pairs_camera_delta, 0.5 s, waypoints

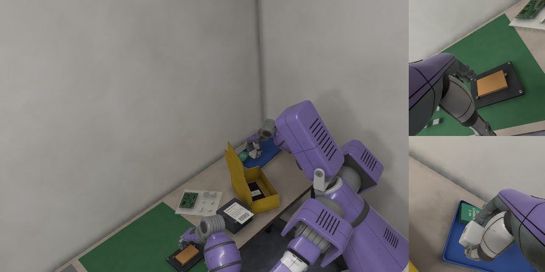R 258 90 1989, 13 82 55, -59 -39 71, 35, tips 16 21 124, 21 70 126, 4 70 125, -13 70 122. L -24 439 1492, 13 83 55, 82 22 -53, 96, tips 15 12 123, 21 -106 124, 4 -106 125, -13 -107 122. Base. Camera 1291, -13 -83 -55

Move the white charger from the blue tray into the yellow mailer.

R: position x=-14 y=+27 z=-94 rotation rx=-5.0 ry=-28.8 rz=-19.0 grip=-15 thumb thumb_x=+0 thumb_y=+23 thumb_z=-6 index index_x=+0 index_y=-14 index_z=-3 middle middle_x=+0 middle_y=-7 middle_z=-2 ring ring_x=+0 ring_y=-3 ring_z=-1 | L: position x=+0 y=+0 z=+0
